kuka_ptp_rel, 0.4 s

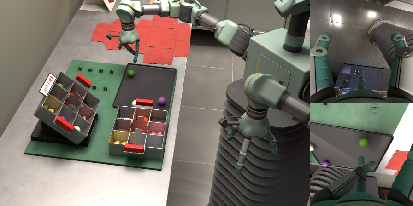R joints 119 96 -117 74 -127 118 -87, 280 -686 118, -4 12 -99, -90 -44 -2, 93, tips 0 34 130, 98 56 127, -15 8 155. L joints 116 48 -90 112 -111 126 -69, 418 233 311, 0 0 -100, 0 -100 0, 142, tips 0 82 147, 71 -41 147, -71 -41 147. Torso joints 403. Base. Camera 1261 944 1259, -46 -66 -59, -84 54 4

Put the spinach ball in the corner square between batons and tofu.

R: PTP_REL {A1 -0.92, A2 0.23, A3 -1.14, A4 -0.69, A5 2.30, A6 -3.33, A7 0.30}
R: GRIP(93.1)
L: PTP_REL {A1 0.01, A2 0.04, A3 0.02, A4 0.05, A5 0.01, A6 0.01, A7 0.01}
